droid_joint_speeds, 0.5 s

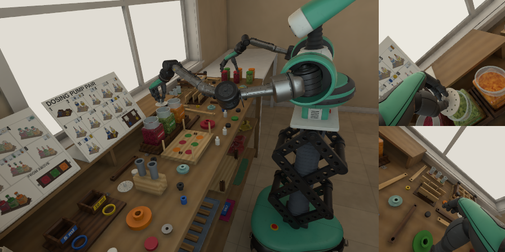R joints 53 69 -33 108 63 -79 29, 520 -344 227, 0 -1 -100, 100 0 0, 96, tips 15 -12 123, 21 106 124, 4 106 125, -13 107 122, -28 104 102. L joints 80 22 -46 52 43 -74 18, 717 217 223, 1 -1 -100, -100 1 -1, 3, tips 15 -38 125, 24 -56 126, 6 -54 125, -10 -42 58, -22 -41 52. Torso joints 306. Base. Camera 12 1125 670, 45 -75 -48, -88 -46 -10

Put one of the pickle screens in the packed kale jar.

[0.00, 0.00, 0.00, 0.00, 0.00, 0.00, 0.00, 0.00, 0.000, 0.000, 0.000, 0.000, 0.000, 0.000, 0.000, 0.000, 0.000, 0.000, 0.000, 0.000, 0.000, 0.000, 0.000, -0.17, 0.05, 0.02, 0.11, -0.02, 0.12, 0.06, 1.00, 0.000, 0.000, 0.000, 0.000, 0.000, 0.000, 0.000, 0.000, 0.000, 0.000, 0.000, 0.000, 0.000, 0.000, 0.000, 0.000, 0.000, 0.000, 0.000]
